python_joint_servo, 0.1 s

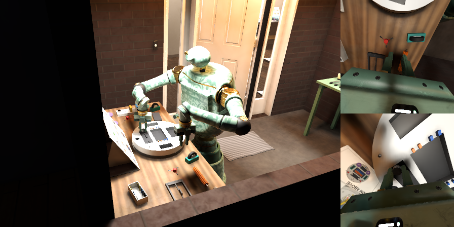R joints 78 29 -71 103 -152 125 152, 486 -114 92, 0 0 -100, -79 61 0, 23. L joints 99 58 -82 119 132 -118 -3, 442 253 179, 0 0 -100, -97 25 0, 24. Torso joints 259. Base. Camera 1227 1141 1022, -53 -69 -49, -80 60 3
right.servo_j([1.360, 0.512, -1.245, 1.798, -2.659, 2.184, 2.659])
right.gripper.move(0.023)
left.servo_j([1.731, 1.006, -1.437, 2.082, 2.303, -2.063, -0.056])
left.gripper.move(0.024)
torso.move(0.259)
base.move(0.000, 0.000, 0.000)

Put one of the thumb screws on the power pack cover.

right.servo_j([1.364, 0.512, -1.255, 1.794, -2.662, 2.189, 2.656])
right.gripper.move(0.038)
left.servo_j([1.732, 1.005, -1.438, 2.082, 2.303, -2.064, -0.054])
